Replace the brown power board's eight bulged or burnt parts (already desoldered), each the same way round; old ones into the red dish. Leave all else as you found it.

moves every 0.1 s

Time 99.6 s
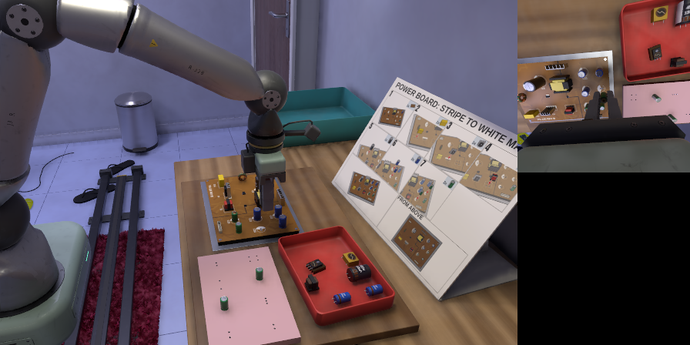C530 R502616428500600500523500403012e421521405

R536490486500498501500
R543500483500497500500e533519490
R545504482500497500500
R544506483500497500500
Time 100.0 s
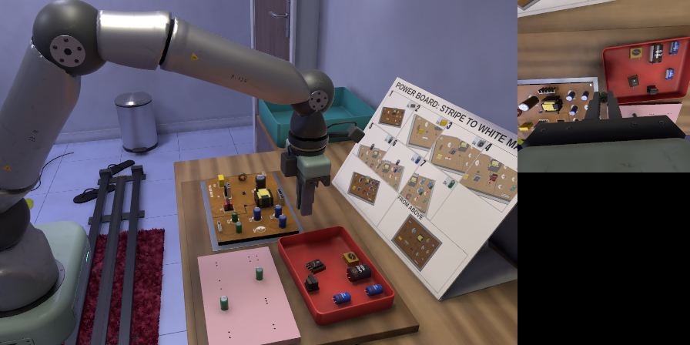C530 R521616420499600500527500404012e435529402

R538512485500498499500
R531520487500498499500
R519525492
R509527497
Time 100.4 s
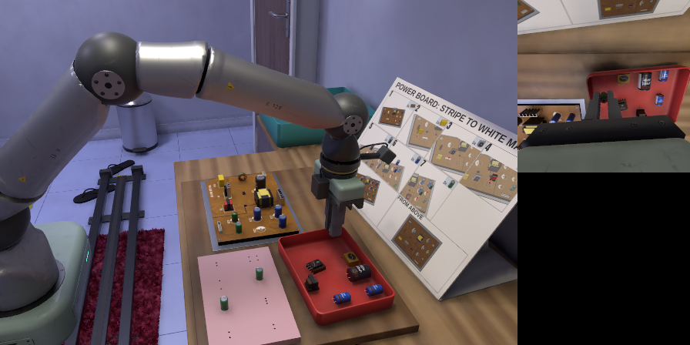C530 R532625416499600500529500404012e447540400

R503522499
R500517500
R499509500
R500504500
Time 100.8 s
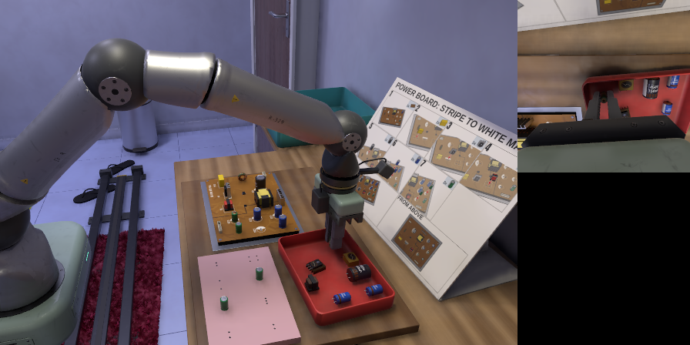C530 R533631416500600500529500404012e449542400

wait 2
R500500500
hold
R500500500500500500512
hold
